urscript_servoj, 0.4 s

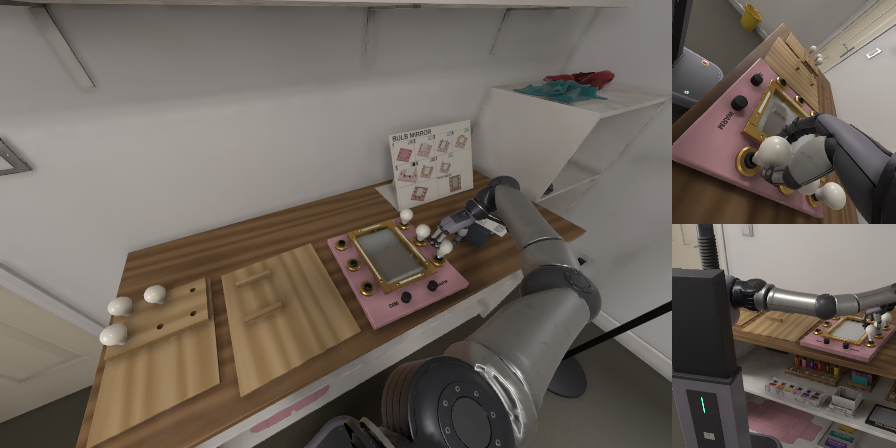R joints 104 105 80 57 -59 -100 -102, 244 -586 104, 0 0 -100, 53 85 -1, 39, tips 12 14 104, 20 66 105, 5 66 105, -9 36 47. Torso joints 702. Base. Head -40 43. Camera 113 -57 600, 56 -47 -68, -64 -76 0
servoj([1.8188, 1.8274, 1.3960, 0.9895, -1.0372, -1.7513, -1.7827])
rq_move(132)
set_thumb([0.012, 0.014, 0.104])
set_index([0.020, 0.066, 0.105])
set_middle([0.005, 0.066, 0.105])
set_ring([-0.009, 0.036, 0.047])
set_torso([0.702])
set_base([0.000, 0.000, 0.0000])
set_head([-0.6998, 0.7488])

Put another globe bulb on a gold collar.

servoj([1.8181, 1.9121, 1.3885, 1.0980, -1.0276, -1.6126, -1.6126])
rq_move(179)
set_thumb([0.014, 0.030, 0.101])
set_index([0.019, 0.058, 0.104])
set_middle([0.005, 0.057, 0.103])
